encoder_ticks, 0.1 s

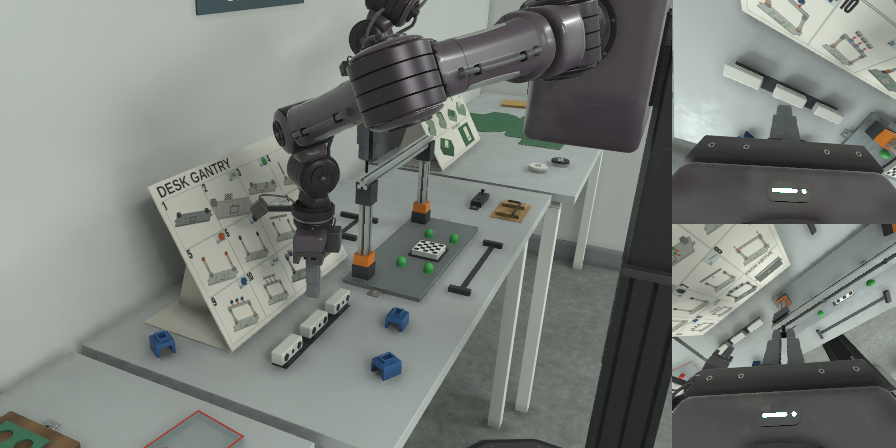R joints 119 -5 -114 93 -62 28 -141, 412 92 1048, -1 1 -100, -50 -87 0, 8. L joints 77 69 -102 108 -68 -11 147, 396 327 873, 0 -1 -100, 34 -94 0, 0. Torso joints 797. Base. Camera -75 1174 1399, 42 -82 -39, -89 -46 2
3399,1987,754,3101,1346,2361,441,8,2925,2833,884,3272,1276,1918,3720,0,797,0,0,2048

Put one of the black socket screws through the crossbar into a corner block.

3389,1984,750,3102,1351,2351,445,0,2925,2833,884,3273,1276,1918,3720,0,797,0,0,2048
